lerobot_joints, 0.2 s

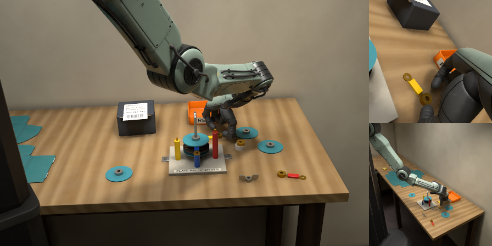R joints -16 27 47 42 -72 -92, 567 278 862, -1 5 -100, -10 99 5, 22, tips 23 26 128, 23 82 130, 8 53 87, -14 48 78. Torso joints 840. Base. Camera -135 -673 1528, 46 76 -47, 84 -54 -5
{"j1.pos": -15.6, "j2.pos": 27.5, "j3.pos": 47.3, "j4.pos": 41.7, "j5.pos": -72.0, "j6.pos": -92.4, "grip.pos": 19, "thumb_x.pos": 22.6, "thumb_y.pos": 26.0, "thumb_z.pos": 128.3, "index_x.pos": 23.1, "index_y.pos": 81.5, "index_z.pos": 130.2, "middle_x.pos": 8.3, "middle_y.pos": 52.7, "middle_z.pos": 87.0, "ring_x.pos": -13.6, "ring_y.pos": 48.2, "ring_z.pos": 77.9, "t1.pos": 840.3, "forward.pos": 0.0, "left.pos": 0.0, "turn_left.pos": 0.0}

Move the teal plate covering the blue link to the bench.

{"j1.pos": -15.2, "j2.pos": 22.9, "j3.pos": 60.0, "j4.pos": 40.4, "j5.pos": -78.3, "j6.pos": -85.4, "grip.pos": 16, "thumb_x.pos": 22.6, "thumb_y.pos": 30.0, "thumb_z.pos": 128.3, "index_x.pos": 23.4, "index_y.pos": 81.2, "index_z.pos": 130.4, "middle_x.pos": 8.3, "middle_y.pos": 52.0, "middle_z.pos": 89.5, "ring_x.pos": -13.6, "ring_y.pos": 48.2, "ring_z.pos": 79.9, "t1.pos": 840.3, "forward.pos": -0.1, "left.pos": 0.0, "turn_left.pos": 0.0}
